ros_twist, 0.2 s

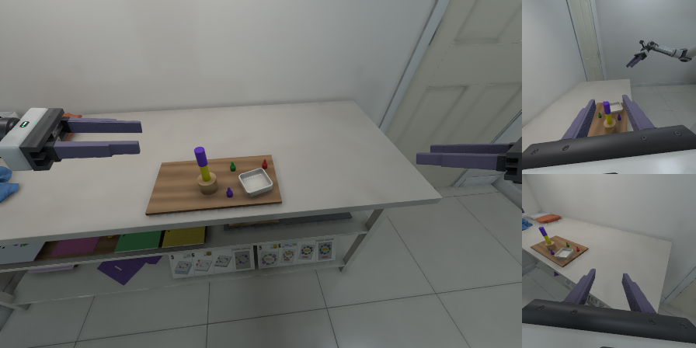R 523 -360 174, 64 57 -51, 59 -79 -15, 63. L 493 265 228, 34 -91 -21, -94 -35 1, 64. Camera 151 3 471, 71 2 -70, 3 -100 0

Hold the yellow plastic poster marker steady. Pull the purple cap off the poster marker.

right_twist: {linear: {x: 0.093, y: 0.194, z: -0.052}, angular: {x: 0.01, y: -0.08, z: 0.24}}
right_gripper: {position: 0.063}
left_twist: {linear: {x: 0.141, y: -0.153, z: 0.011}, angular: {x: 0.32, y: 0.52, z: 0.03}}
left_gripper: {position: 0.064}
